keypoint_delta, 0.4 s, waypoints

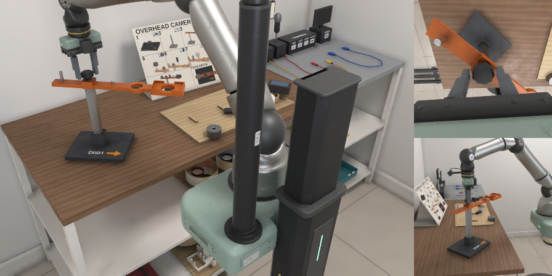R -378 522 1150, 0 100 0, 76 0 65, 47. Base. Camera 809, -1 56 83, 100 1 0

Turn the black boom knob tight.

R500500500504500546496500455 B500500500
